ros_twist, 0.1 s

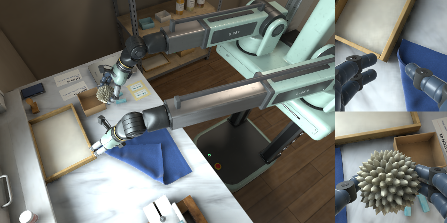R 720 -288 142, 55 -16 -82, -17 -98 8, 64, tips 0 -45 145, 12 36 146, -12 37 146. L 824 -108 93, 43 -41 -81, -88 -37 -28, 36, tips 0 27 146, 12 -26 147, -12 -26 147. Camera 808 304 810, -31 -48 -82, -85 52 2

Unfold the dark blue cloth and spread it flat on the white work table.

right_twist: {linear: {x: 0.000, y: 0.000, z: 0.000}, angular: {x: 0.00, y: 0.00, z: 0.00}}
right_gripper: {position: 0.049}
right_thumb: {thumb_x: 0.000, thumb_y: 0.000, thumb_z: 0.000}
right_index: {index_x: 0.000, index_y: 0.000, index_z: 0.000}
right_middle: {middle_x: 0.000, middle_y: 0.000, middle_z: 0.000}
left_twist: {linear: {x: -0.068, y: 0.033, z: -0.002}, angular: {x: -0.07, y: 0.05, z: 0.26}}
left_gripper: {position: 0.036}
left_thumb: {thumb_x: 0.000, thumb_y: 0.000, thumb_z: 0.000}
left_index: {index_x: 0.000, index_y: 0.000, index_z: 0.000}
left_middle: {middle_x: 0.000, middle_y: 0.000, middle_z: 0.000}
